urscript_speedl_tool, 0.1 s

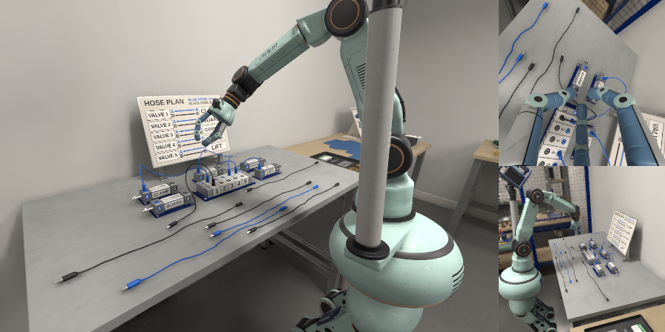R -150 218 804, -55 77 -32, -64 -15 76, 22, tips 0 -19 146, 16 9 147, -17 9 147. Base. Camera 1321, 1 36 93, 100 -3 0

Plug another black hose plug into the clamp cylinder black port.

speedl(in_tool([0.132, -0.083, 0.120, 0.23, 0.05, 1.17]), a=5)
rq_move(217)
set_thumb([0.000, 0.000, 0.000])
set_index([0.000, 0.000, 0.000])
set_middle([0.000, 0.000, 0.000])
set_base([0.000, 0.000, 0.00])
